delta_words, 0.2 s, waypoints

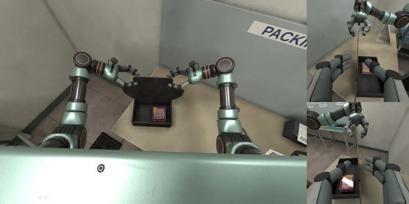R 86 517 391, -91 42 4, 5 1 100, 32, tips 0 -25 145, 12 24 147, -12 23 147. L -89 516 399, 91 42 -5, -5 0 -100, 32, tips 0 25 145, 12 -24 147, -12 -24 146. Base. Head 2 62. Camera 1593, 0 88 47, 100 0 0

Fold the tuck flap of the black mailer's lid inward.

R right 0 close 5t500504500i500496500m500496500 L close 5t500496500i500504500m500503500 B500500500
